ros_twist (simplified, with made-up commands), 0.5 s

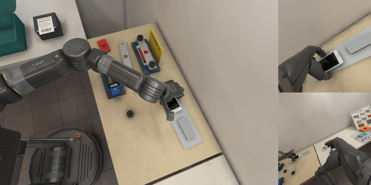R 386 -203 1164, 39 70 -60, 89 -44 7, 96, tips 15 -12 123, 21 106 124, 4 106 125, -13 107 122, -28 104 102. L 697 257 871, 2 1 -100, -92 -38 -2, 67, tips 15 -6 124, 23 -88 125, 6 -87 125, -10 -40 66, -21 -39 59. Camera 525 40 1525, 5 37 -93, 100 -6 3

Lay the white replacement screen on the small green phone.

right_twist: {linear: {x: 0.000, y: 0.000, z: 0.000}, angular: {x: 0.00, y: 0.00, z: 0.00}}
right_gripper: {position: 0.096}
right_thumb: {thumb_x: 0.000, thumb_y: 0.000, thumb_z: 0.000}
right_index: {index_x: 0.000, index_y: 0.000, index_z: 0.000}
right_middle: {middle_x: 0.000, middle_y: 0.000, middle_z: 0.000}
right_ring: {ring_x: 0.000, ring_y: 0.000, ring_z: 0.000}
right_little: {little_x: 0.000, little_y: 0.000, little_z: 0.000}
left_twist: {linear: {x: 0.000, y: 0.000, z: -0.010}, angular: {x: 0.00, y: 0.00, z: 0.00}}
left_gripper: {position: 0.066}
left_thumb: {thumb_x: 0.000, thumb_y: 0.000, thumb_z: 0.000}
left_index: {index_x: 0.000, index_y: 0.000, index_z: 0.000}
left_middle: {middle_x: 0.000, middle_y: 0.000, middle_z: 0.000}
left_ring: {ring_x: 0.000, ring_y: 0.000, ring_z: 0.000}
left_little: {little_x: 0.000, little_y: 0.000, little_z: 0.000}
